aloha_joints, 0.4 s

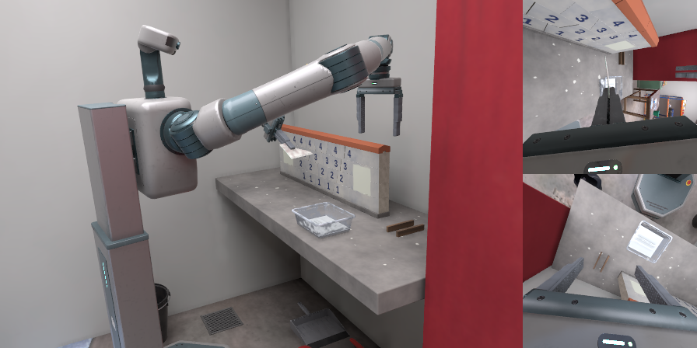R joints 120 47 -108 81 -71 97 -157, 652 -377 378, 0 0 -100, -16 99 0, 117. L joints 77 48 -73 88 -55 60 -148, 678 139 252, 6 -83 -56, 4 -56 83, 2. Torso joints 718. Base. Camera -357 -1273 592, 51 82 -25, 84 -54 -6
[1.337, 0.833, -1.281, 1.537, -0.956, 1.050, -2.575, 0.02, 2.100, 0.815, -1.886, 1.417, -1.233, 1.698, -2.738, 0.91, 0.718, 0.000, 0.000, 0.000]

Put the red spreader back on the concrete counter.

[1.338, 0.833, -1.282, 1.539, -0.958, 1.049, -2.570, 0.00, 2.100, 0.817, -1.885, 1.418, -1.233, 1.698, -2.738, 0.91, 0.718, -0.004, -0.016, 0.093]
